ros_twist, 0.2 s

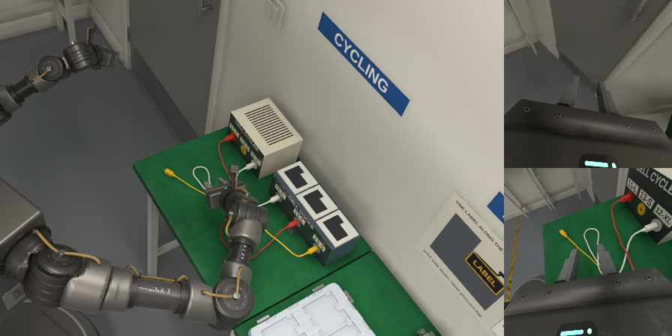R 631 -262 99, 42 71 -57, 86 -50 0, 34. L 770 284 171, 80 23 -55, 27 -96 0, 34. Base. Camera -216 -777 1486, 55 27 -79, 59 -80 14

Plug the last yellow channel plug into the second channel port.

right_twist: {linear: {x: -0.004, y: 0.175, z: -0.025}, angular: {x: 0.02, y: 0.01, z: 0.68}}
right_gripper: {position: 0.034}
left_twist: {linear: {x: 0.000, y: 0.000, z: 0.000}, angular: {x: 0.00, y: 0.00, z: 0.00}}
left_gripper: {position: 0.034}
cmd_vel: {linear: {x: 0.000, y: 0.000}, angular: {z: 0.00}}
